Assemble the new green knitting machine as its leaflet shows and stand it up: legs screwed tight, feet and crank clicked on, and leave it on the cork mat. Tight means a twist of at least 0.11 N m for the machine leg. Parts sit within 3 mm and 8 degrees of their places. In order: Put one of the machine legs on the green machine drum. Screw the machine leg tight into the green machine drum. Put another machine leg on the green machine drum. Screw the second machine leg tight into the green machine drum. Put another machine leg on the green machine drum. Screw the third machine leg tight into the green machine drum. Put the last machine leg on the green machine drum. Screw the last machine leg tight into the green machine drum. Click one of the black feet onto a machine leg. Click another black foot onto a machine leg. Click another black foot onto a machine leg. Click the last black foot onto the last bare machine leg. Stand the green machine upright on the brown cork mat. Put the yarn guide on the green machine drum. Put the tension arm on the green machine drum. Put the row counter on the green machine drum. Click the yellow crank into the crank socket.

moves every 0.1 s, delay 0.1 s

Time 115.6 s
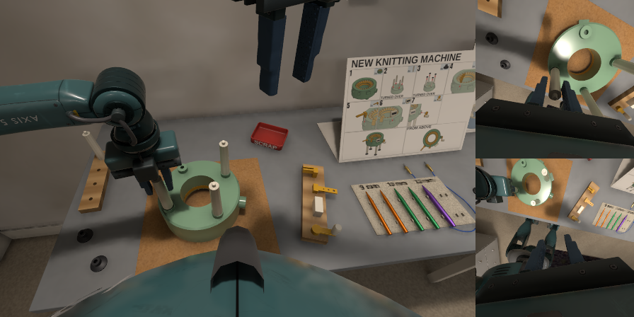C549 R513536310502600497583500556038e584489292 L460599318499600501592500539030e389542293 E500549

L500500500501443500500
L500500500501443500500
L499500500500443501500
L500500499500443501500
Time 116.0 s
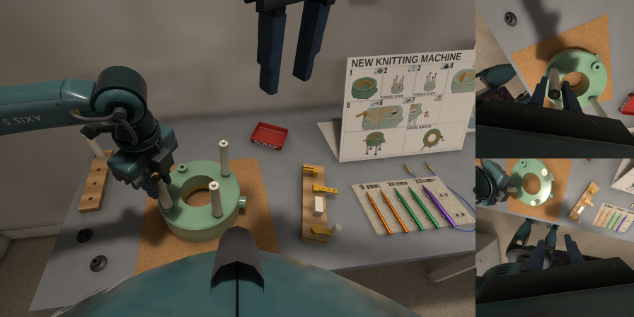C549 R513536310502600497583500556038e584489292 L460599318499600501533499594030e390543293 E500549

L500500499501443501500e499499500
L500500499501444501500
L500500500501444501500
L500500500501443500500
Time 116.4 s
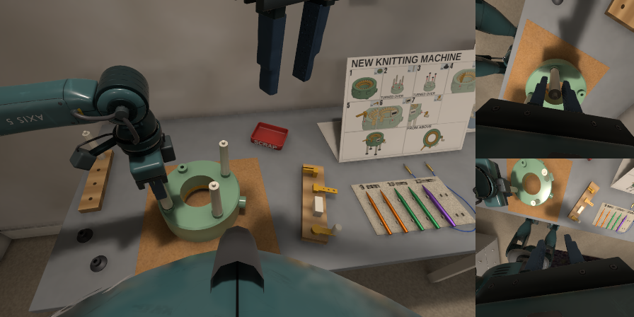C549 R513536310502600497583500556038e584489292 L460599317498600500453499588030e390544293 E500549

L500500500501443500500
L500500500500443501500e500501500
L500500500500443501500
L501500500501444501500
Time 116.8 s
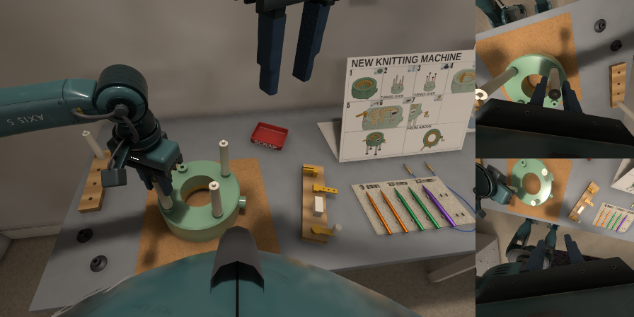C549 R513536310502600497583500556038e584489292 L460599317499600498403499524030e390545293 E500549

L500500500501444501500
L500500500501443501500e499501499
L500500500500443500500
L501500500500443500500
